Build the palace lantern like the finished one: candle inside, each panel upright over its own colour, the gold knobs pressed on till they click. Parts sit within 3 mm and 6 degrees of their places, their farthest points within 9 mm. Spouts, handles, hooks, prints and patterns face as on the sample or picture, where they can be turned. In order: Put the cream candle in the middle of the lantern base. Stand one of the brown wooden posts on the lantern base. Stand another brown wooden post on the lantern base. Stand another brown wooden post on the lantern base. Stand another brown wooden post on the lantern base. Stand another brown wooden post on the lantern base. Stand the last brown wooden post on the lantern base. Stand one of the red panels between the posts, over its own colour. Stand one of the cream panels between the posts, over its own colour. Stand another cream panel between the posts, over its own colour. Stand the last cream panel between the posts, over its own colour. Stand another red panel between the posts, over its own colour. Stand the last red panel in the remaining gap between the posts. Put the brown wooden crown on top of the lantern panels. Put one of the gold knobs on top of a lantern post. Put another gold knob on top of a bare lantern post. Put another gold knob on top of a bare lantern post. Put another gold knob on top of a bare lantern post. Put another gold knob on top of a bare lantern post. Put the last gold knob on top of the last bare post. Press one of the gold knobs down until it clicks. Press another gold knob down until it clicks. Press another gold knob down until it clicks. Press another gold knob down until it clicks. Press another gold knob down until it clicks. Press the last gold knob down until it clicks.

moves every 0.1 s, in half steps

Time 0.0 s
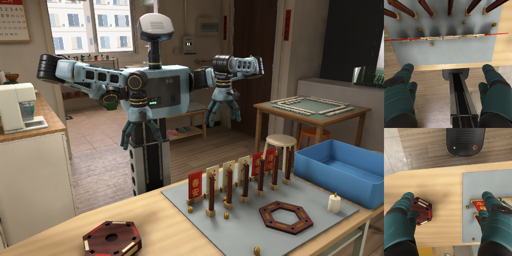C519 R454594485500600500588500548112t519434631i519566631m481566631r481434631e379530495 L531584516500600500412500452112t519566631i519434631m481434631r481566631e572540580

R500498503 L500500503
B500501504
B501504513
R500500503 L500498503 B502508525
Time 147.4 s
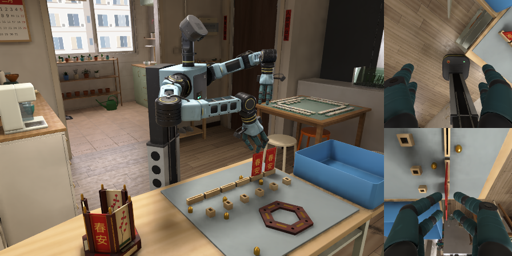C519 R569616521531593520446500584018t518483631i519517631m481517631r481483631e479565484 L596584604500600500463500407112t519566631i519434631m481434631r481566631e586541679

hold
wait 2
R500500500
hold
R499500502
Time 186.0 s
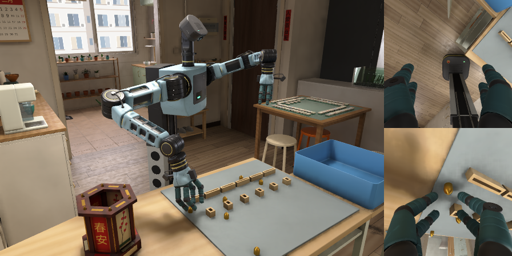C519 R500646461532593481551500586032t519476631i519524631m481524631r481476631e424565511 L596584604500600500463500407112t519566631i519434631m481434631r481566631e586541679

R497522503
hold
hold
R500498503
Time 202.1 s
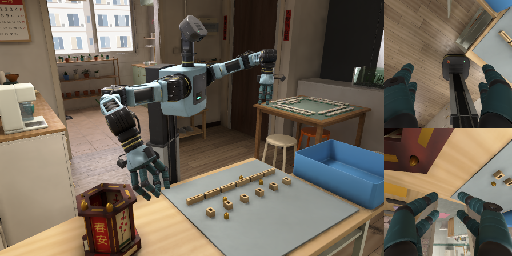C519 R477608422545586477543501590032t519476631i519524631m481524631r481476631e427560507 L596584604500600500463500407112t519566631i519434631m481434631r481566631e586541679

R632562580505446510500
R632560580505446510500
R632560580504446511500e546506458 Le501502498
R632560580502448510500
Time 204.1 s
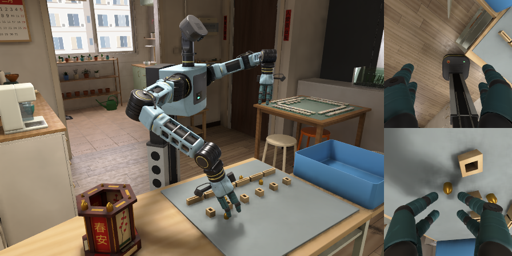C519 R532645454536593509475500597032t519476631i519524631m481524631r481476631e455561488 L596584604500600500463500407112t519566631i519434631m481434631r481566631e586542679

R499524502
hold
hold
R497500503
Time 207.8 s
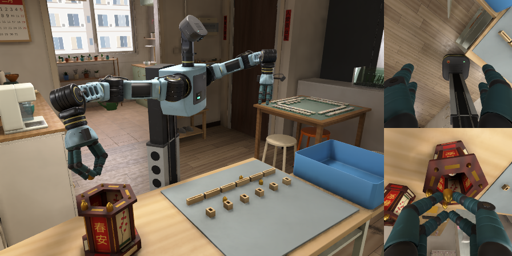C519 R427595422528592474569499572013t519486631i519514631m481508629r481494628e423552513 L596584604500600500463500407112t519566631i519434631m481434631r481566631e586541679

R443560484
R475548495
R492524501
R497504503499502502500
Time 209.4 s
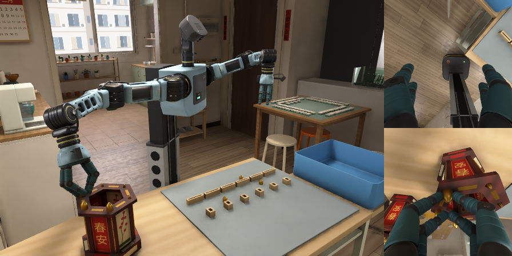C519 R422607421527592473572500570013t519486631i519514631m481508629r481494628e423556511 L596584604500600500463500407112t519566631i519434631m481434631r481566631e586541679

hold
Rt500504498i500492497r500501499
R497496503t500501500i500497499m500499500r500501500
Rt500499500i500501500m500501500r500499500
Rt500497500i500504500m500504500r500497500
Rt500495500i500505500m500506500r500495500
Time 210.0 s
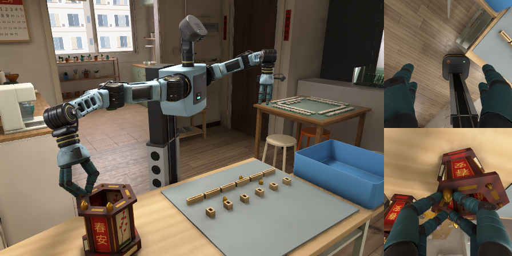C519 R422607421527592473572500570017t519483631i519516631m481509629r481492628e424556511 L596584604500600500463500407112t519566631i519434631m481434631r481566631e586541679

Rt500494500i500506500m500509501r500490501
Rt500497500i500504500m500509502r500490502
R500494503t500496500i500505500m500510502r500488502
R502468504t500497500i500504500m500508502r500491502e500496500
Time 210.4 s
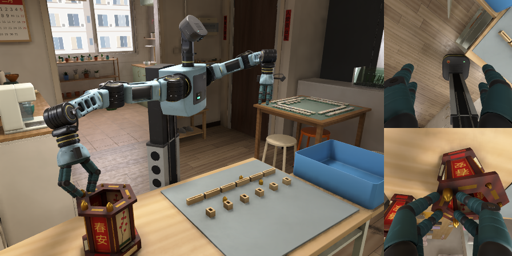C519 R422606421526592473572500570028t519478631i519522631m481519630r481481630e424556511 L596584604500600500463500407112t519566631i519434631m481434631r481566631e586541679

R511440509500496500500m500506501r500493501
R542428528500484500500
R578438547500470500500m500502500
R610472564500456500500
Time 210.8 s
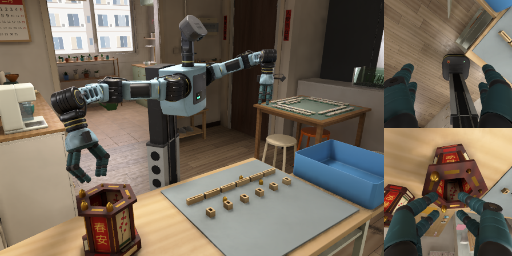C519 R431595426529593476564501577032t519476631i519524631m481524631r481476631e421553515 L596584604500600500463500407112t519566631i519434631m481434631r481566631e586541679

R627510573501446498500
R633540575501438498500e484522526
R634552577501432498500e490530515
R634556577501428498500e498532499
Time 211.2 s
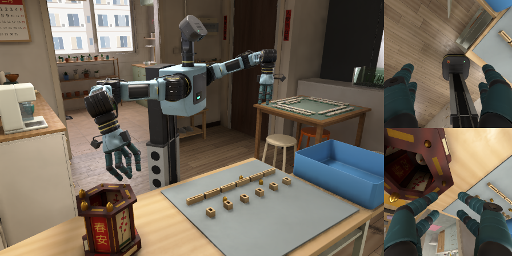C519 R455602439535593488531501595032t519476631i519524631m481524631r481476631e418555520 L596584604500600500463500407112t519566631i519434631m481434631r481566631e586541679

R634556577501426498500
R636556578501424498500
R636556578501424498500
R636556578501424498500
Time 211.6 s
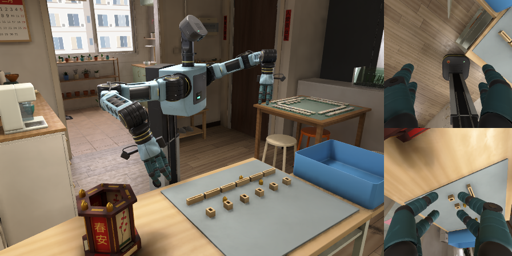C519 R479612452536593505486500599032t519476631i519524631m481524631r481476631e420558517 L596584604500600500463500407112t519566631i519434631m481434631r481566631e586541679

R634556577501424498500e539516444 Le500500500
R634556577501426498500e547514438
R636554575501428498500e563512428
R636556578501430498500e574508424
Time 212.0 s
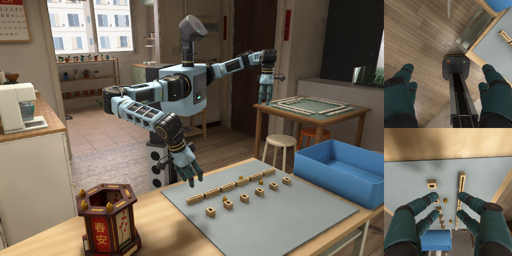C519 R502622465530593521445499583032t519476631i519524631m481524631r481476631e428560506 L596584604500600500463500407112t519566631i519434631m481434631r481566631e586541679

R636556578501434498500
R634558577500440497500
R627560573498448499500
R600564558498460499500
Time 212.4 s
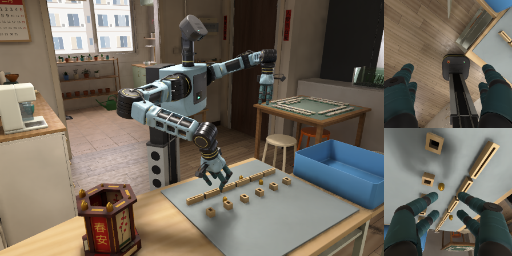C519 R525633478521593530419499559032t519476631i519524631m481524631r481476631e444560493 L596584604500600500463500407112t519566631i519434631m481434631r481566631e586541679

R568564544500474500500
R536544525500486497500
hold
hold
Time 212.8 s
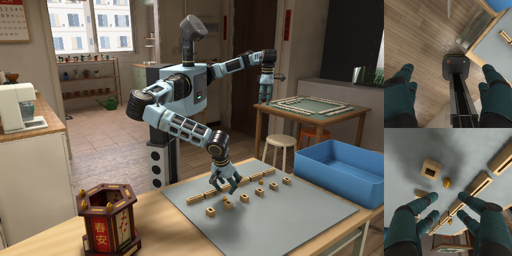C519 R532640482519593532414500551032t519476631i519524631m481524631r481476631e454561488 L596584604500600500463500407112t519566631i519434631m481434631r481566631e586541679

hold
R499500502
R500504503
R500520500
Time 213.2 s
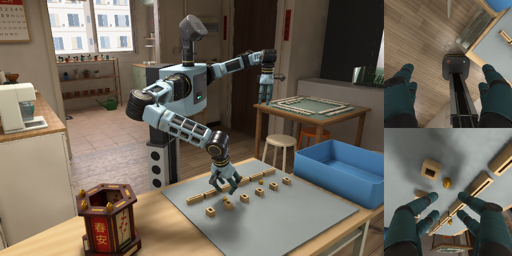C519 R532641482519593532414500551032t519476631i519524631m481524631r481476631e454561488 L596584604500600500463500407112t519566631i519434631m481434631r481566631e586541679

R500538500
R500544500
R500540500
R499524502
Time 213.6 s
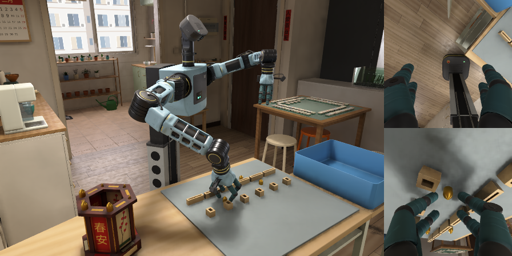C519 R532648481519593533414500551032t519476631i519524631m481524631r481476631e457561487 L596584604500600500463500407112t519566631i519434631m481434631r481566631e586541679

hold
hold
hold
hold
R499500502t500506500i500494500m500494500r500506500
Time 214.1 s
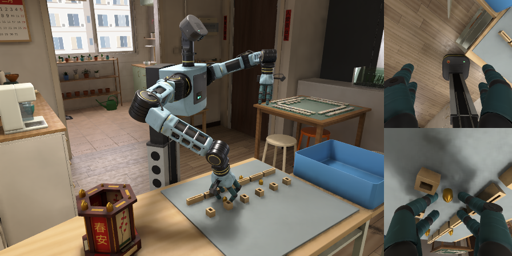C519 R532649481519593532414500551032t519476631i519524631m481524631r481476631e458562487 L596584604500600500463500407112t519566631i519434631m481434631r481566631e586541679

R499502502t500503500i500497500m500498500r500502500
Rt500504499i500492498m500492498r500507498
Rt500505500i500495500m500495500r500505500
Ri500495500
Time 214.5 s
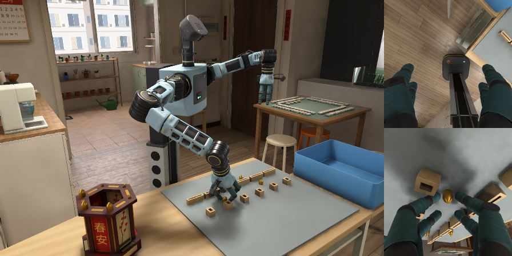C519 R532649481519593532414500551021t519481631i519518630m481518630r481481630e458562487 L596584604500600500463500407112t519566631i519434631m481434631r481566631e586541679

Ri500497501m500497501
Rt500504500i500496500m500496500r500503500
Rt500502500i500498500m500498500r500502500
Rt500503499i500494498m500495498r500505499
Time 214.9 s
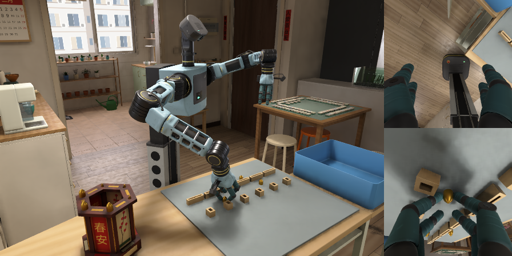C519 R532649481519593532414500551015t519485631i519516631m481514631r481485631e458562487 L596584604500600500463500407112t519566631i519434631m481434631r481566631e586541679

R499494502t500505498i500491497m500493497r500507498
R496472499500502500500t500503499i500494498m500497499r500503499
R488444492500504500500t500503499m500498499r500502499
R465418473500512500500
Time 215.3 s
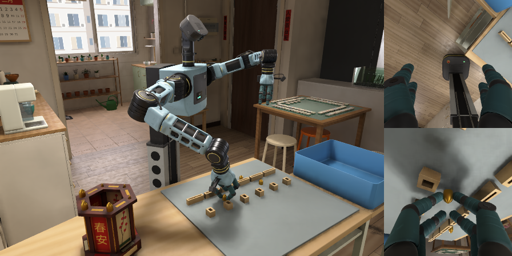C519 R532645480519593532415500552014t519485631i519515631m481510629r481489629e456561488 L596584604500600500463500407112t519566631i519434631m481434631r481566631e586541679

R438408453500520500500e430500533
R412414434500530500500
R397428421500538500500t500505499i500493498m500498500r500502500
R388438413502544501500t500505498i500492497m500497499r500503499
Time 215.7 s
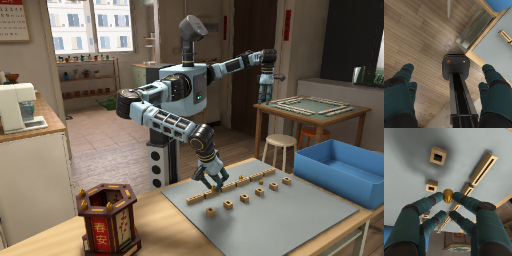C519 R518630470525593528424501565014t519485631i519515631m481510629r481490629e442561494 L596584604500600500463500407112t519566631i519434631m481434631r481566631e586541679

R386444412502548501500t500506498i500491497m500496499r500504499
R385444410502550501500i500490497m500496499
R385446410500552500500i500489496e463500532
R385444410499554502500r500502499e472500524
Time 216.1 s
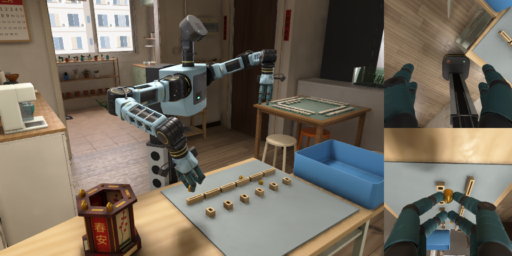C519 R499621453532593520447500585013t519486631i519515631m481506628r481492629e433560501 L596584604500600500463500407112t519566631i519434631m481434631r481566631e586541679

R385446410499554502500t500506498i500490496e480502520
R385444410499552502500e493498505
R385446410500550500500
R386446412500548500500
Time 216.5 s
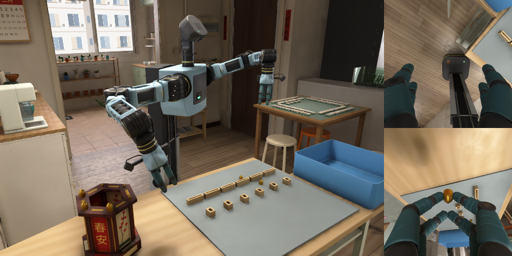C519 R478611437537593509476500597013t519486631i519515631m481506628r481492628e430560503 L596584604500600500463500407112t519566631i519434631m481434631r481566631e586541679

R390448413499544502500
R406454426499536502500
R424462441499526502500
R453476466
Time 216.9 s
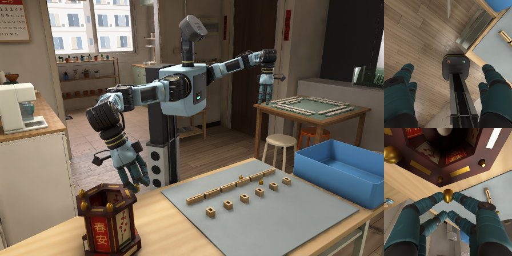C519 R461603423538593501499499600013t519486631i519515631m481506628r481492628e436557499 L596584604500600500463500407112t519566631i519434631m481434631r481566631e586541679

hold
R493496496
R497498500499502502500t500504499i500493498m500502501r500499501
R499498502t500502499i500495498m500504501r500497501
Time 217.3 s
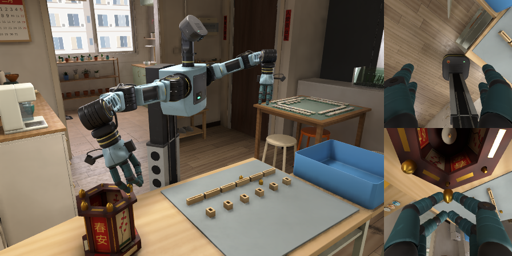C519 R459602420537593500501500600013t519486631i519515631m481507629r481492628e438557497 L596584604500600500463500407112t519566631i519434631m481434631r481566631e586541679

hold
Rt500503499
R500500503m500501500
R497508503
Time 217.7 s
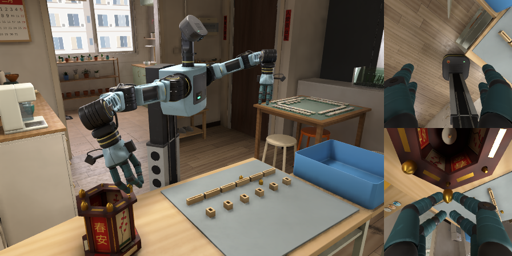C519 R459602420537593500502500600014t519485631i519515631m481510629r481490629e438557497 L596584604500600500463500407112t519566631i519434631m481434631r481566631e586541679

R496516505
R496518505
R497514503
R499512502
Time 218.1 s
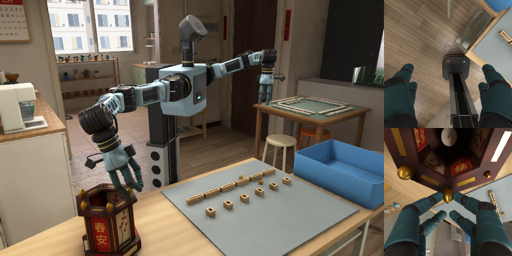C519 R458605420537593500502500600014t519485631i519515631m481510629r481490629e437557497 L596584604500600500463500407112t519566631i519434631m481434631r481566631e586541679

R500512503
R499512504
R499508504
R497504503
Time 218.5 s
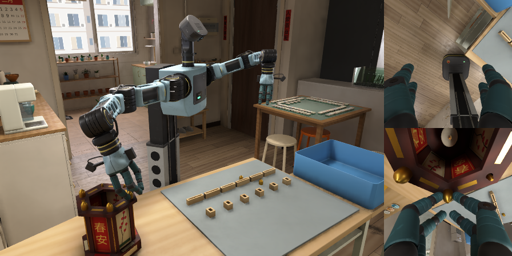C519 R458607420537593500502500600014t519485631i519515631m481510629r481490629e437558498 L596584604500600500463500407112t519566631i519434631m481434631r481566631e586541679

hold
hold
R500498503t500503499i500497499
Rt500501500i500499500
R500496503t500499500i500501500m500501500r500499500
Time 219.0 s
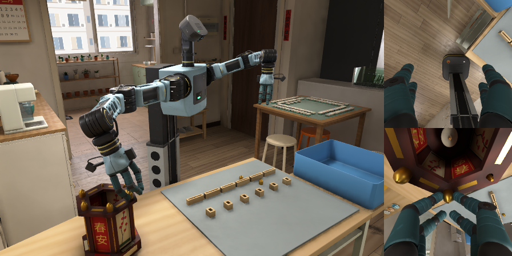C519 R458607420537593500502500600014t519485631i519515631m481510629r481490629e437558497 L596584604500600500463500407112t519566631i519434631m481434631r481566631e586541679

Rt500496500i500503500m500504500r500496500
Rt500494500i500505500m500506500r500494500
hold
R497498503i500503500m500506501r500495501
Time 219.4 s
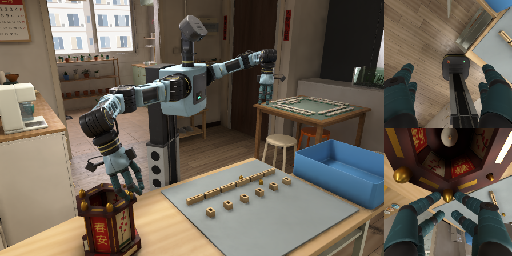C519 R458607420537593500502500600023t519480631i519519631m481514629r481485629e437558497 L596584604500600500463500407112t519566631i519434631m481434631r481566631e586541679

R499494504t500496500i500505500m500509501r500492501
R507474514498496499500r500492501e490502505
R519456527498490499500m500506501e483502514
R549466560500474500500r500496501
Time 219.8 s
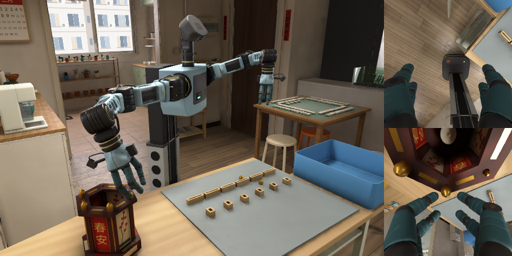C519 R460604422537593500500500600031t519476631i519524631m481522630r481478630e435558499 L596584604500600500463500407112t519566631i519434631m481434631r481566631e586541679

R577492591500458500500m500502501
R598518614500444500500
R607532622501436498500
R610540624501430498500e486512514 Le500500500
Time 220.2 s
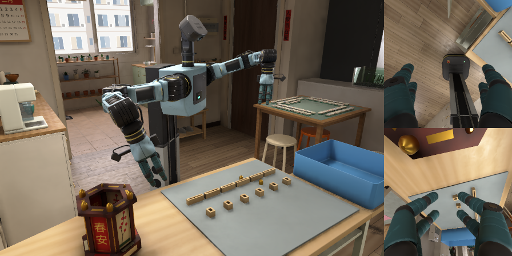C519 R475605439535593510470501595032t519476631i519524631m481524631r481476631e429558505 L596584604500600500463500407112t519566631i519434631m481434631r481566631e586541679

R610542624503424500500e500512500
R610542624501420498500e512512489
R610542624503418497500e522506477
R610542624503418497500e533500467
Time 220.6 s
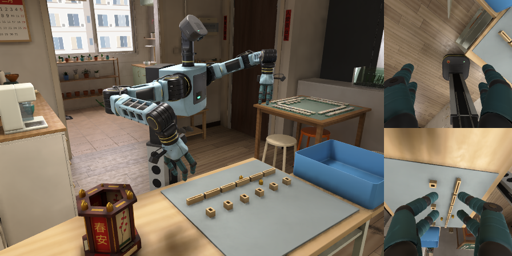C519 R495613461526593525430501572032t519476631i519524631m481524631r481475631e429560504 L596584604500600500463500407112t519566631i519434631m481434631r481566631e586540679

R609542626503416500500e552500454
R610542627503416500500e568500445
R611542625501416498500e582500441
R610542624501418498500
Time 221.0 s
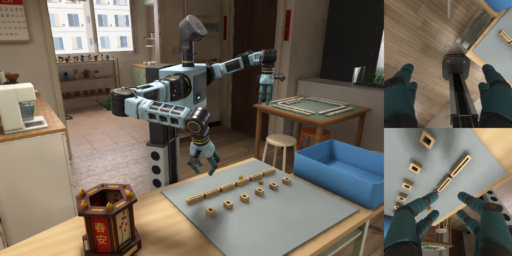C519 R514620482510593535404500528032t519476631i519524631m481524631r481475631e440560496 L596584604500600500463500407112t519566631i519434631m481434631r481566631e586541679

R609542626501420498500
R610542627501424498500
R610544627501428498500
R609546626501434498500
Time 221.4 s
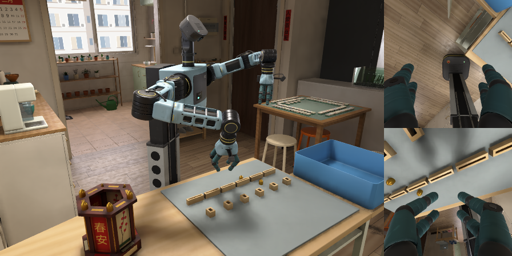C519 R533628504492593536402499481032t519476631i519524631m481524631r481475631e462560485 L596584604500600500463500407112t519566631i519434631m481434631r481566631e586541679

R604548622501442498500e666514486
R584556599501456498500e641518501
R558558570500472497500e607516509
R529542540500486497500
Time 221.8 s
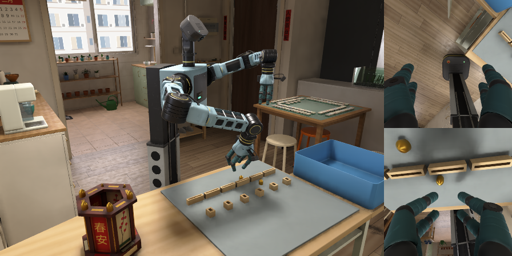C519 R549637521482593533411499454032t519476631i519524631m481524631r481475631e488563484 L596584604500600500463500407112t519566631i519434631m481434631r481566631e586541679

R510522519500494497500
hold
hold
hold
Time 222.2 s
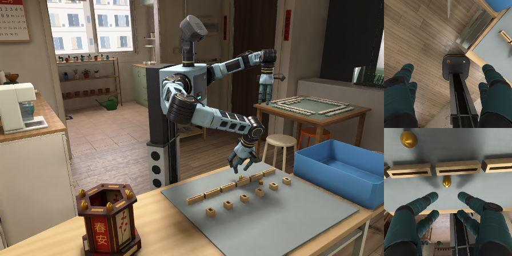C519 R550640523482593532413500451032t519476631i519524631m481524631r481475631e491564485 L596584604500600500463500407112t519566631i519434631m481434631r481566631e586541679

hold
hold
R498500499
hold
hold
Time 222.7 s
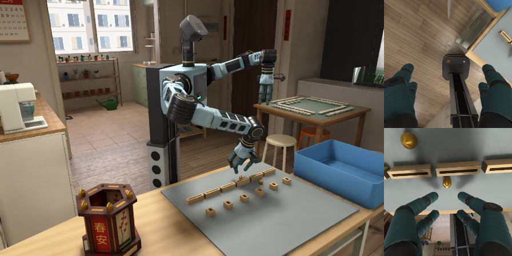C519 R550640523482593532413500451032t519476631i519524631m481524631r481475631e491564485 L596584604500600500463500407112t519566631i519434631m481434631r481566631e586541679

hold
R500520500
R502538501
R502546501502500501500
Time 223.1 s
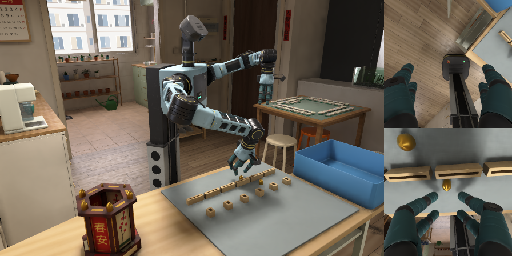C519 R550644523482593532413500451032t519476631i519524631m481524631r481475631e492565485 L596584604500600500463500407112t519566631i519434631m481434631r481566631e586541679

R502540501
R502526501500500500500
hold
hold
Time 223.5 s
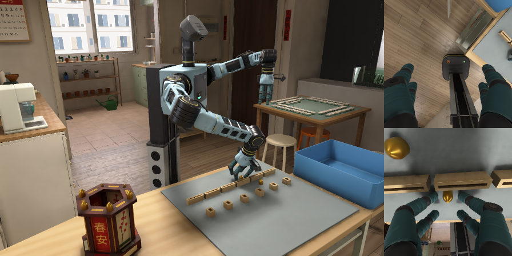C519 R551649523481593533413500451032t519476631i519524631m481524631r481475631e494567486 L596584604500600500463500407112t519566631i519434631m481434631r481566631e586541679

hold
Rt500506500i500494500m500494500r500506500
R499500502t500503500i500498500m500498500r500502500
Rt500505499i500492498m500492498r500508498
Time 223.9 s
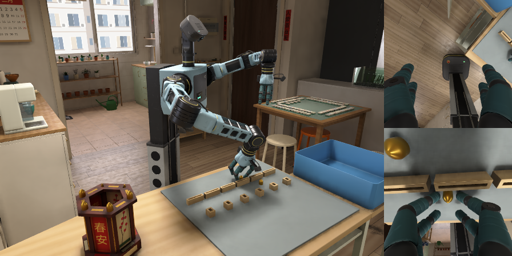C519 R551649523481593533413500451026t519480631i519521631m481521631r481478631e494567486 L596584604500600500463500407112t519566631i519434631m481434631r481566631e586541679

Rt500505500i500495500m500495500r500505500
Rm500495500
Rt500504501i500497501m500497501r500503501
Rt500504500i500496500m500496500r500504500
